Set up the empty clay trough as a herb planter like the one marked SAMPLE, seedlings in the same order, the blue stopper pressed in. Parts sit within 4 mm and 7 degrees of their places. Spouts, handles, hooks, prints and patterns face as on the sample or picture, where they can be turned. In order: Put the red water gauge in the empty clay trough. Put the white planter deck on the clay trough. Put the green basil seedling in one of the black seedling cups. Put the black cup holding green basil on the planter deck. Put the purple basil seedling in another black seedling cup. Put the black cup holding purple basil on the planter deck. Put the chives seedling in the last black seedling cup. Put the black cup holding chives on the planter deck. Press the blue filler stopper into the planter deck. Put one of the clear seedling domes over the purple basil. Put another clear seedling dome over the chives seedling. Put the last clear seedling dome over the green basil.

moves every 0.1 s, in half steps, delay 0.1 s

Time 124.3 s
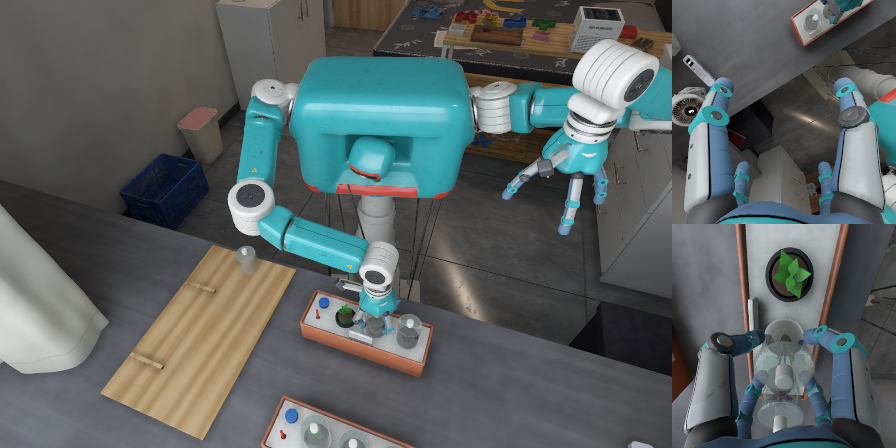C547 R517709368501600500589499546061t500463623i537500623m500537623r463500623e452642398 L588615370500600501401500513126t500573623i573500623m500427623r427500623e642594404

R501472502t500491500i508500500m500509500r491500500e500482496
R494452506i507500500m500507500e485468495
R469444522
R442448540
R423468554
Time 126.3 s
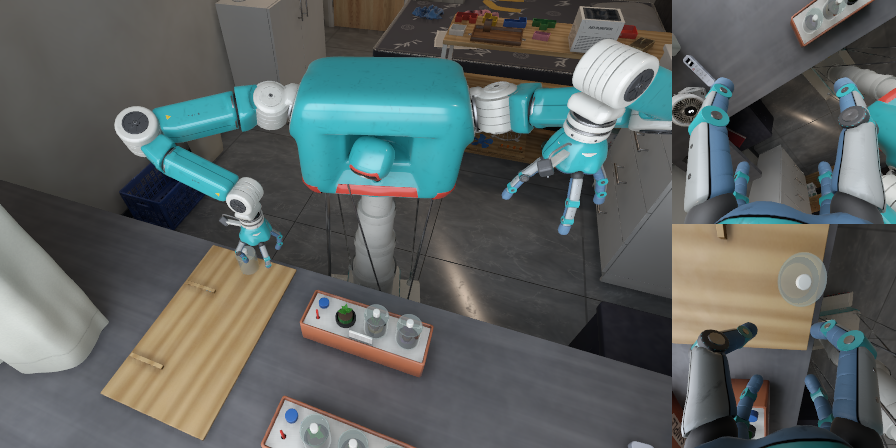C547 R437708423500600500589500546078t500454623i545500623m500545623r455500623e379624455 L588615370500600501401500513126t500573623i573500623m500427623r427500623e642594404

R434512545e483478588
R451510535e491490566
R472508519
R490508506
R500506500
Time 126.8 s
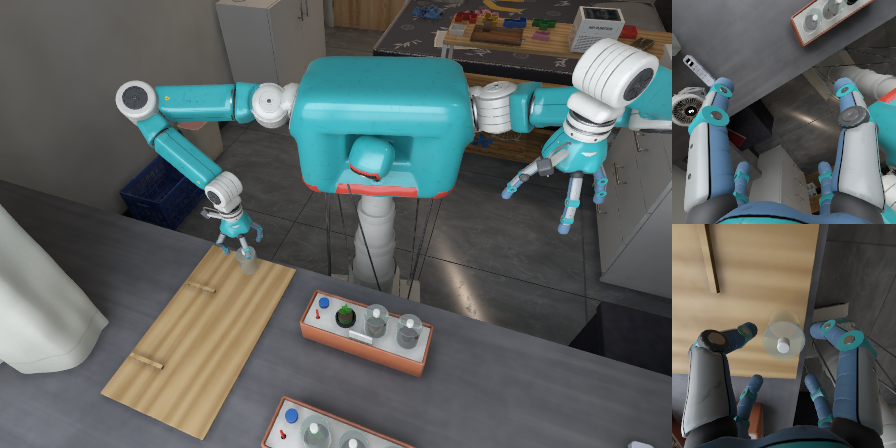C547 R426711430500600500589500546078t500454623i545500623m500545623r455500623e377620469 L588615370500600501401500513126t500573623i573500623m500427623r427500623e642594404

hold
R501500502
hold
hold
R500498500
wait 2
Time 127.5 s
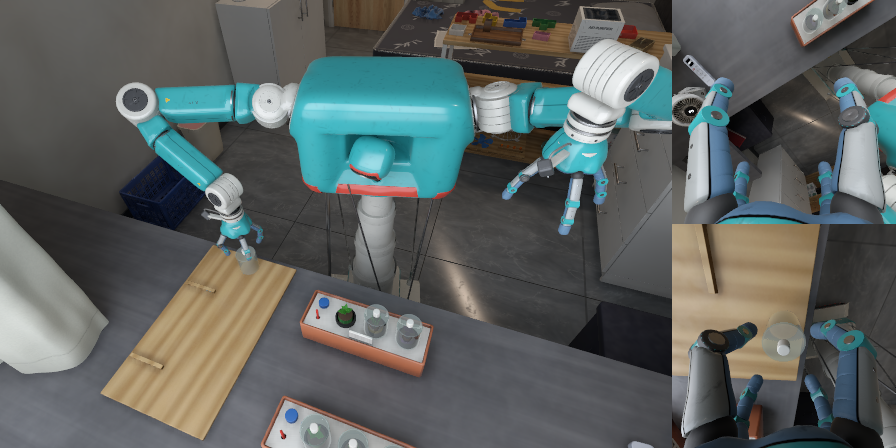C547 R426712430500600500589500546078t500454623i545500623m500545623r455500623e377621468 L588615370500600501401500513126t500573623i573500623m500427623r427500623e642594404

R498518501t500503500i496500500m500497500r504500500
R498540501t500505500i495500500m500495500r505500500
R499550503t500505500i495500500r505500500
R499546503t500505500i495500500m500495500r505500500
R499528503t500505500i495500500m500495500r505500500
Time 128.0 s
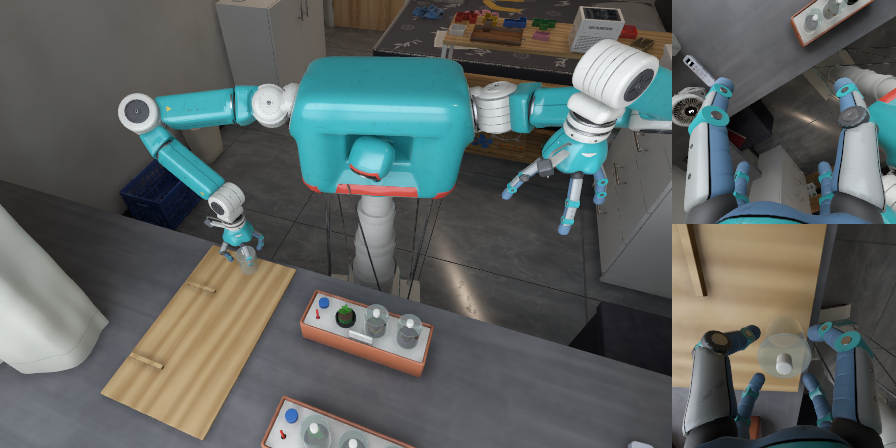C547 R426722430500600500589500546069t500459623i541500623m500541623r459500623e377628466 L588615370500600501401500513126t500573623i573500623m500427623r427500623e642594404

Rt500505500i495500500m500495500r505500500
Rt500505500i495500500m500495500r505500500
Rt500505500i495500500m500495500r505500500
Rt500505500i495500500m500495500r505500500
R502494499t500501500i495500500m500495500r501500500
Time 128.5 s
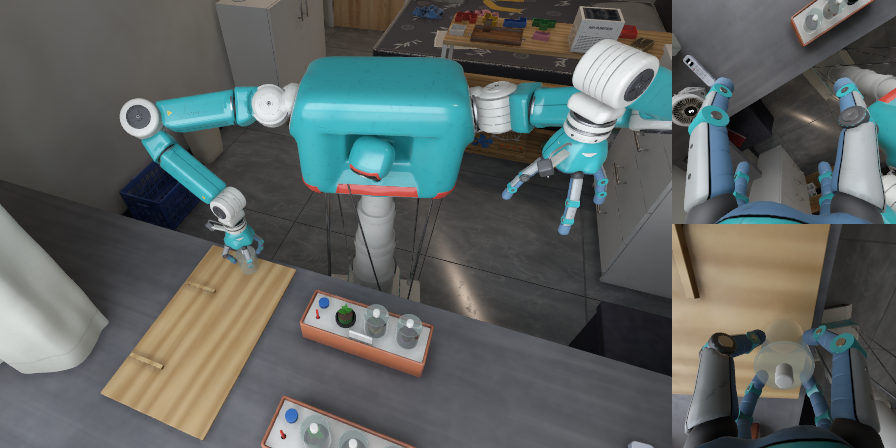C547 R426723430500600500589500546057t500466623i535500623m500535623r465500623e377629466 L588615370500600501401500513126t500573623i573500623m500427623r427500623e642594404

R512482493t500503499i496500499m500495499r504500499
R523468484t500505498i493500498m500492498r507500498
R541458468i494500498m500493498
R559454455
R571456447
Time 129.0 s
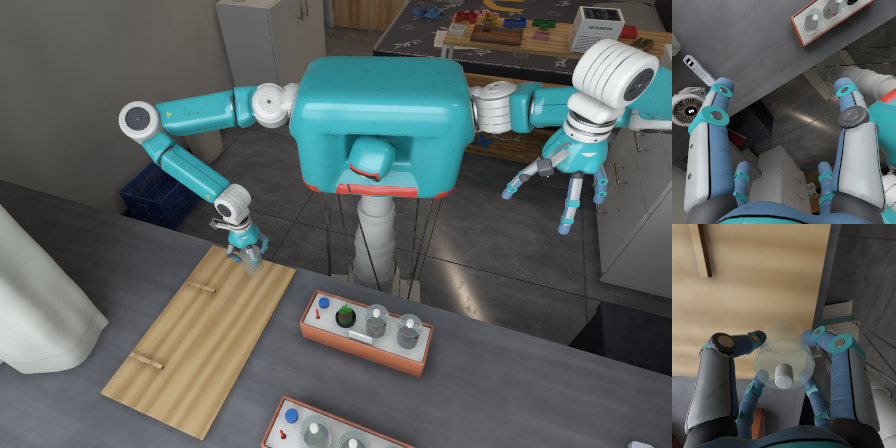C547 R434715424500600500589500546055t500466623i534500623m500534623r466500623e379631458 L588615370500600501401500513126t500573623i573500623m500427623r427500623e642594404

R576458444
R578460443
R578462443
R576462444
R576462444e556506414
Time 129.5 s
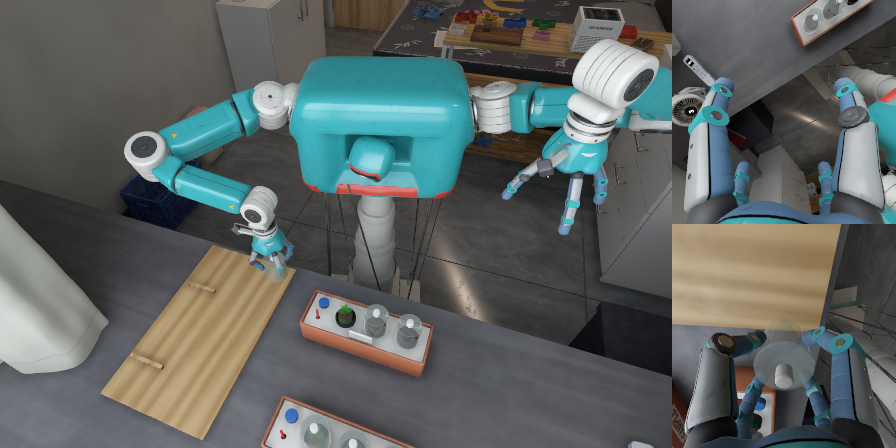C547 R455705408500600500589500546055t500466623i534500623m500534623r466500623e389638434 L588615370500600501401500513126t500573623i573500623m500427623r427500623e642594404

R577464441e559498417
R578464443e564498424
R578462443
R576462444
R576466444
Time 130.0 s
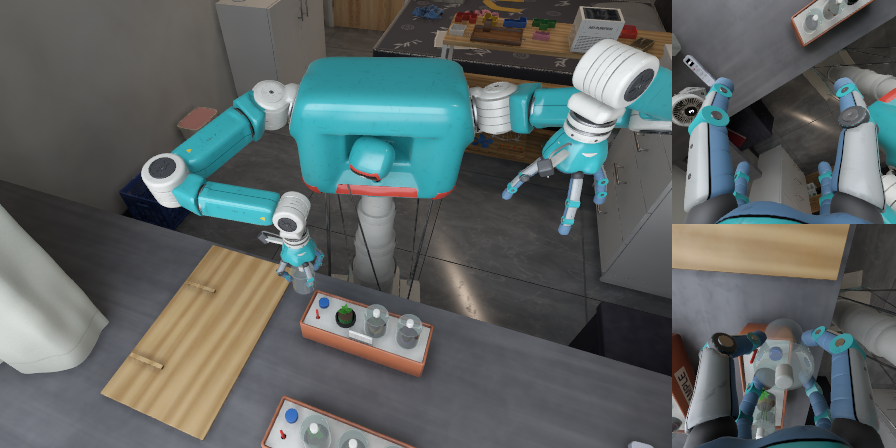C547 R476695392500600500589500546055t500466623i534500623m500534623r466500623e407637413 L588615370500600501401500513126t500573623i573500623m500427623r427500623e642594404

R578466443
R576470444
R571476447
R555490459
R537502473
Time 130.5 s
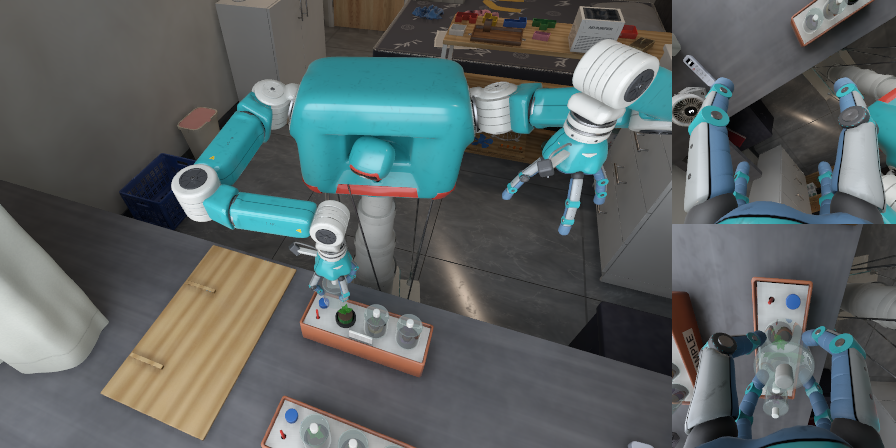C547 R496689378500600501589500546055t500466623i534500623m500534623r466500623e427635402 L588615370500600501401500513126t500573623i573500623m500427623r427500623e642594404

R519508486
R507508496
R499504503
R499502503
R499500503
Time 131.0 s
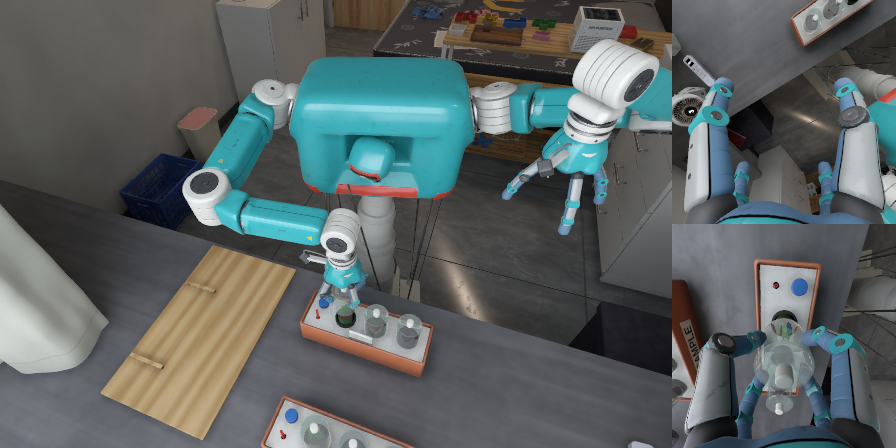C547 R498691376500600500589500546055t500466623i534500623m500534623r466500623e430636401 L588615370500600501401500513126t500573623i573500623m500427623r427500623e642594404

hold
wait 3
R499502503499500498500
R499508503
R499520503
R501530502
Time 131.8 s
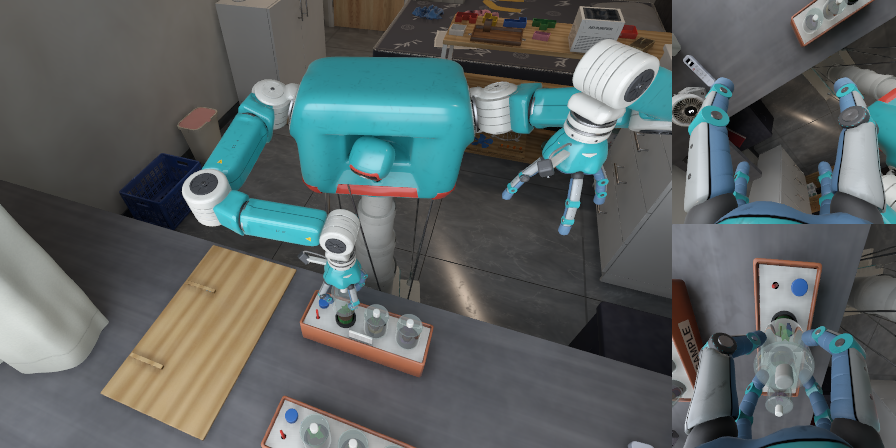C547 R498693376501600500589499546055t500466623i534500623m500534623r466500623e430638401 L588615370500600501401500513126t500573623i573500623m500427623r427500623e642594404

R501538502
R501540502
R501534502
R499526503
R501520502
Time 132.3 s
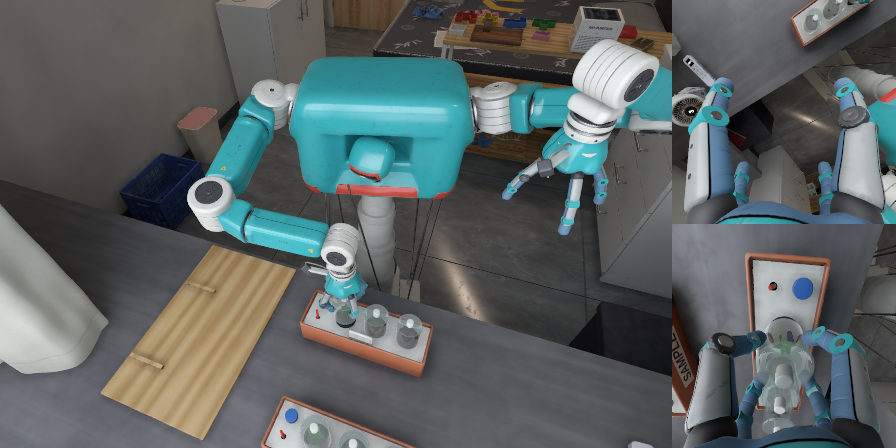C547 R498704376501600500589499546055t500466623i534500623m500534623r466500623e430644402 L588615370500600501401500513126t500573623i573500623m500427623r427500623e642594404

R501516502
R501514502
R499512503
R498506501
R500500500
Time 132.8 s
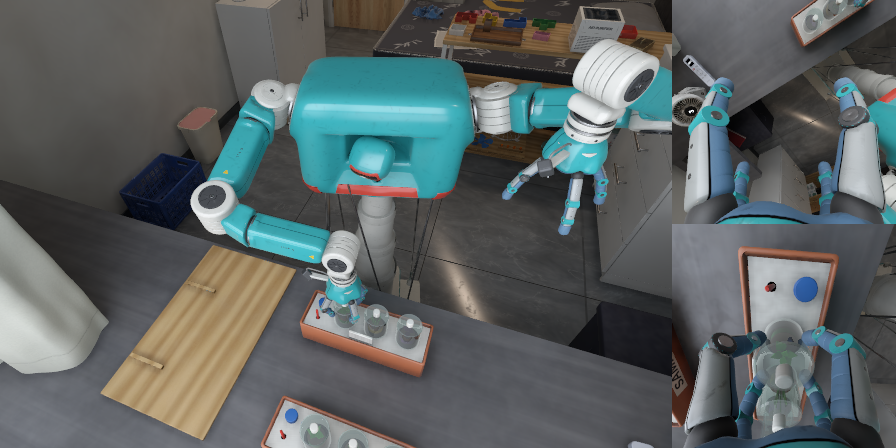C547 R498708376501600500589499546055t500466623i534500623m500534623r466500623e431646403 L588615370500600501401500513126t500573623i573500623m500427623r427500623e642594404

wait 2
R501500502t500502500i497500500m500496500r503500500
R501502502t500500501i500500501m500500501r500500501
Rt500498500i502500500m500502500r498500500
Rt500497500i503500500m500503500r497500500
R501498502t500496499i504500499m500504499r496500499
R501492502t500492500i508500500m500508500r492500500
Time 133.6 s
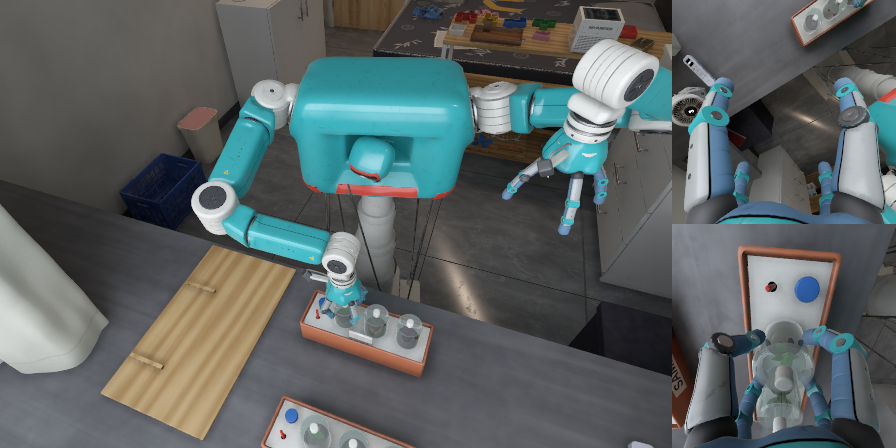C547 R498709376501600500589499546060t500464623i536500623m500537624r463500623e431646403 L588615370500600501401500513126t500573623i573500623m500427623r427500623e642594404

R501474502t500488500i512500500m500512500r488500500
R500456500
R498432501
R494418506
R472420515e465452505
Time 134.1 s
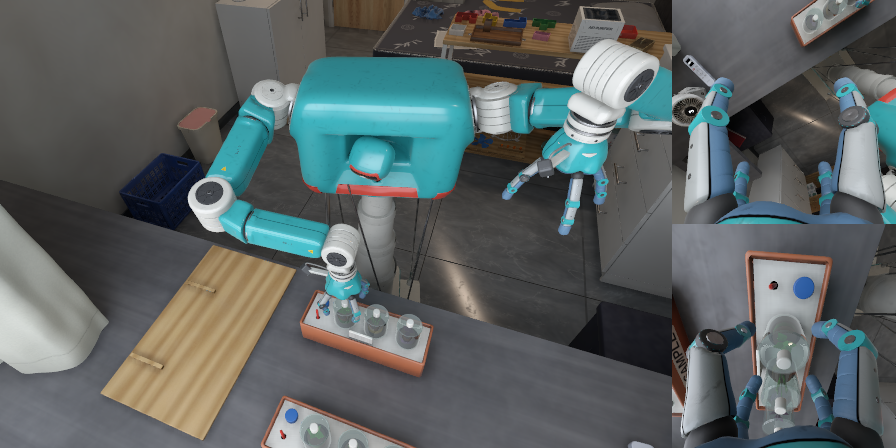C547 R498698376501600499589499546083t500451623i548500623m500548624r452500623e429639402 L588615370500600501401500513126t500573623i573500623m500427623r427500623e642594404

R449434529
R431454537
R426474540
R439488535502500499500
R456492524
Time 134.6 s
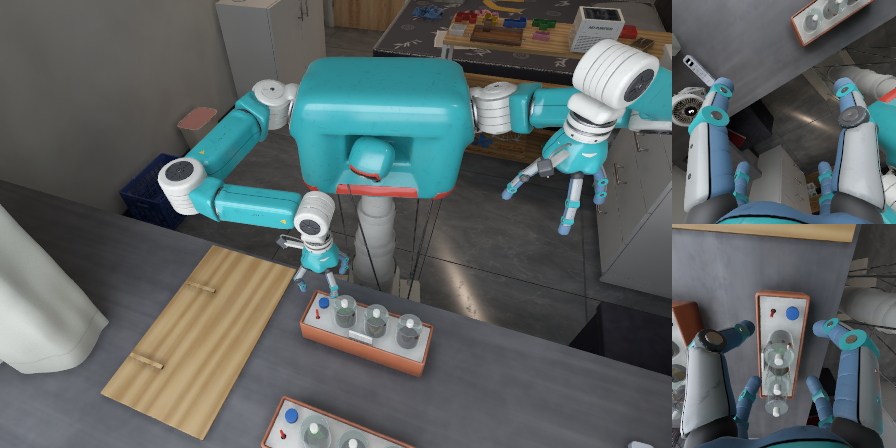C547 R482685384501600499589499546084t500451623i549500623m500549623r451500623e412632409 L588615370500600501401500513126t500573623i573500623m500427623r427500623e642594404

R478494514
hold
hold
hold
hold
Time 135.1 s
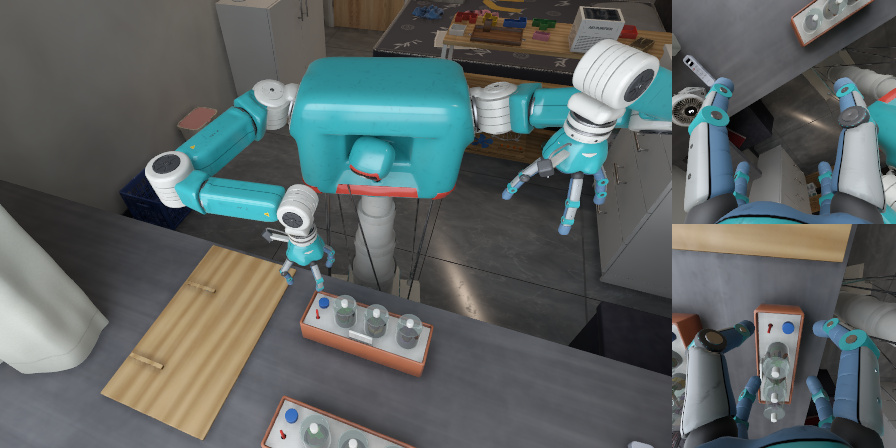C547 R478685386502600500589499546084t500451623i549500623m500549623r451500623e410632411 L588615370500600501401500513126t500573623i573500623m500427623r427500623e642594404

hold
hold
hold
hold
hold
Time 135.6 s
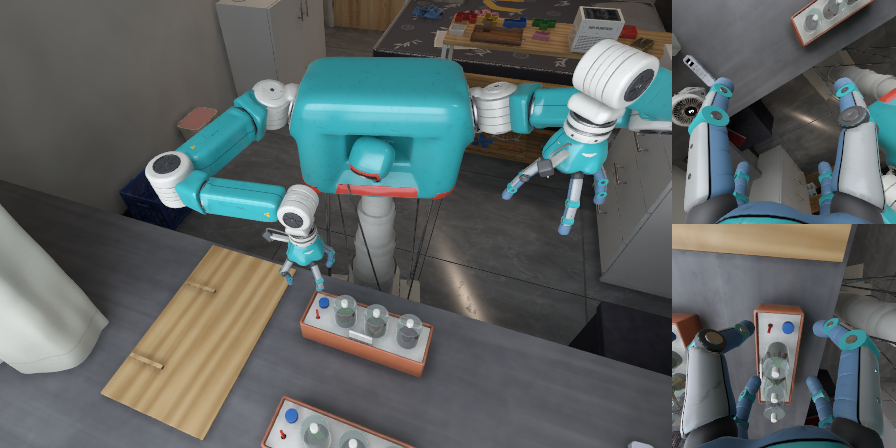C547 R478685386501600500589499546084t500451623i549500623m500549623r451500623e410632411 L588615370500600501401500513126t500573623i573500623m500427623r427500623e642594404

hold
hold
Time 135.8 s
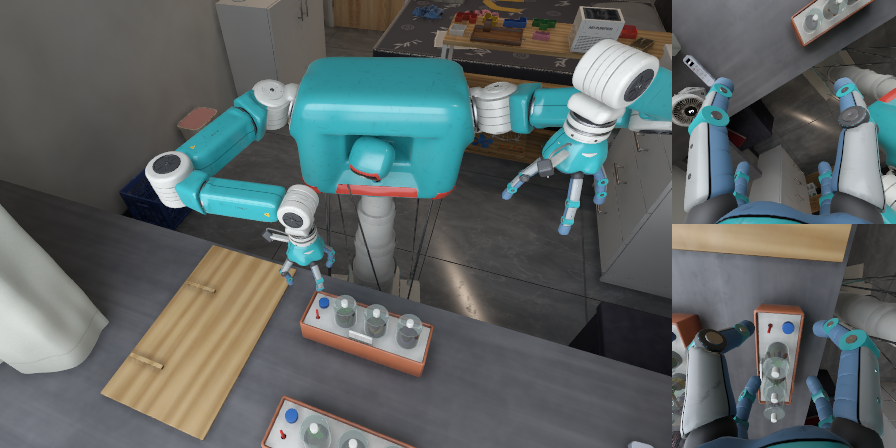C547 R478685386501600500589499546084t500451623i549500623m500549623r451500623e410632411 L588615370500600501401500513126t500573623i573500623m500427623r427500623e642594404

hold
hold
hold
hold
hold
hold
hold
hold
R498498501
done
